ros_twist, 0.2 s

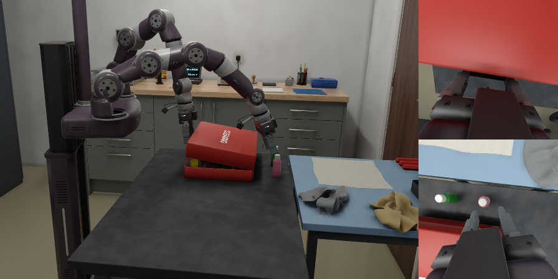R 667 -147 122, 35 2 -94, 7 -100 0, 47. L 355 37 117, 13 -3 -99, -23 -97 0, 80. Base. Camera 265 -1611 586, 10 96 -28, 99 -10 1

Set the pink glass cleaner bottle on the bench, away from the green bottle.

right_twist: {linear: {x: 0.028, y: 0.036, z: -0.023}, angular: {x: -0.02, y: -0.02, z: 0.05}}
right_gripper: {position: 0.047}
left_twist: {linear: {x: 0.000, y: 0.000, z: 0.000}, angular: {x: 0.00, y: 0.00, z: 0.00}}
left_gripper: {position: 0.074}
cmd_vel: {linear: {x: 0.000, y: 0.000}, angular: {z: 0.00}}
